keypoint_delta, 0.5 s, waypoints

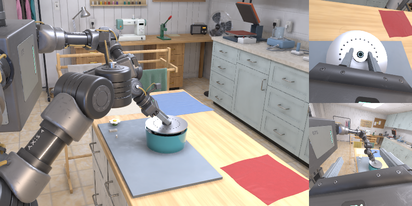R -115 213 808, -18 7 98, 91 -36 20, 110. L 66 578 1303, 72 69 8, 11 0 -99, 41. Base. Camera 713, 1 36 93, 100 -2 0

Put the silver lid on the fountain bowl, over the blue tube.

R500500500 L500512500499500510501500488 B500500500
